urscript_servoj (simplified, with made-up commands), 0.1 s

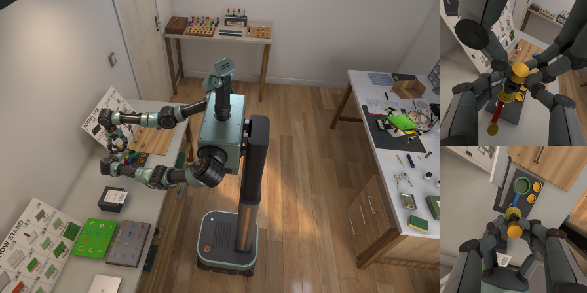R joints 63 -14 36 -7 -101 165, 666 -102 223, -4 -1 -100, -90 -43 4, 16, tips 0 -17 145, 12 15 146, -12 16 146. L joints 46 -13 40 50 -71 24, 662 -96 191, 15 -85 -50, -92 -31 25, 36, tips 0 27 146, 12 -26 147, -12 -26 146. Torso joints 855. Base. Camera -50 827 1384, 9 -65 -75, -99 -14 0
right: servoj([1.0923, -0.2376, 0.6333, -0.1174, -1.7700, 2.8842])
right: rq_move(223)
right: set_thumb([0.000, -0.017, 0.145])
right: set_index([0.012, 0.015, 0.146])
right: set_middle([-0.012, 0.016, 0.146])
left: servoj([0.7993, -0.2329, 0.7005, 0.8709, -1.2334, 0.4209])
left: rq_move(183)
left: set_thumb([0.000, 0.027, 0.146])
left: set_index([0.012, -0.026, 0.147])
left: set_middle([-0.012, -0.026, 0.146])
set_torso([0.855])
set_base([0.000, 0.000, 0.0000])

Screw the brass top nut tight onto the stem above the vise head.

right: servoj([1.0940, -0.2363, 0.6311, -0.1141, -1.7715, 2.8863])
right: rq_move(253)
right: set_thumb([0.000, -0.003, 0.140])
right: set_index([0.012, 0.005, 0.142])
right: set_middle([-0.012, 0.004, 0.142])
left: servoj([0.7987, -0.2329, 0.7018, 0.8707, -1.2339, 0.4213])
left: rq_move(186)
left: set_thumb([0.000, 0.024, 0.146])
left: set_index([0.012, -0.024, 0.147])
left: set_middle([-0.012, -0.024, 0.146])
